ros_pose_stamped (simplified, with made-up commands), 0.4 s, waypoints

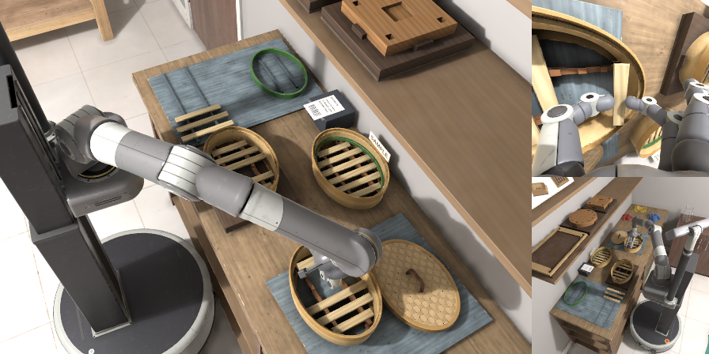R 524 -430 900, -4 48 -88, -8 87 48, 14, tips 0 -21 158, 30 108 169, 0 17 160, -30 114 166. Base. Camera 148 -1014 2134, 23 57 -79, 93 -37 0
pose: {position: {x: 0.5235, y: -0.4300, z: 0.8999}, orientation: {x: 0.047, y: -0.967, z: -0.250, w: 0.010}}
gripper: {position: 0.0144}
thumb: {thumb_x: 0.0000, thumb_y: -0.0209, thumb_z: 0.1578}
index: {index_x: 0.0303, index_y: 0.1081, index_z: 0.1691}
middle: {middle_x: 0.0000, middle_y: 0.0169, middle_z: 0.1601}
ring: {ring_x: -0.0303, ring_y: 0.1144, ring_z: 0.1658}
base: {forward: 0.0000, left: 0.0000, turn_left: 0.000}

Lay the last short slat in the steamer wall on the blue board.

pose: {position: {x: 0.5249, y: -0.4212, z: 0.8615}, orientation: {x: 0.041, y: -0.967, z: -0.252, w: 0.014}}
gripper: {position: 0.0000}
thumb: {thumb_x: 0.0000, thumb_y: -0.0184, thumb_z: 0.1567}
index: {index_x: 0.0303, index_y: 0.1081, index_z: 0.1689}
middle: {middle_x: 0.0000, middle_y: 0.0141, middle_z: 0.1583}
ring: {ring_x: -0.0303, ring_y: 0.1152, ring_z: 0.1653}
base: {forward: 0.0003, left: 0.0000, turn_left: 0.000}
